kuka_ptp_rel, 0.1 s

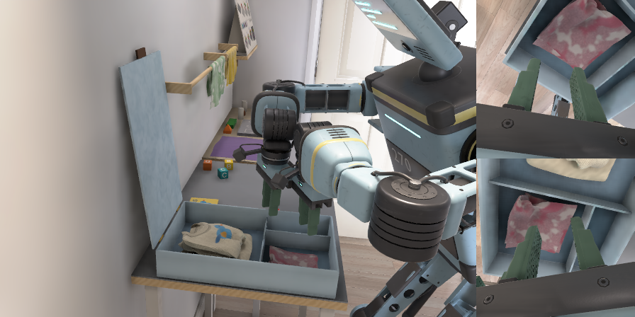R joints 112 12 -86 96 -94 93 73, 460 6 159, 3 0 -100, 18 -98 1, 34. L joints 113 32 -88 119 -87 90 -83, 390 92 158, -5 -3 -100, 17 -99 2, 34. Torso joints 428. Base. Camera 662 880 648, -13 -92 -38, -99 12 4

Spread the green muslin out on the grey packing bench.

R: PTP_REL {A1 0.26, A2 1.80, A3 0.36, A4 1.78, A5 -0.01, A6 -0.44, A7 -3.68}
R: GRIP(37.9)
L: PTP_REL {A1 0.25, A2 -0.27, A3 0.36, A4 -1.96, A5 1.38, A6 0.54, A7 2.25}
L: GRIP(38.0)
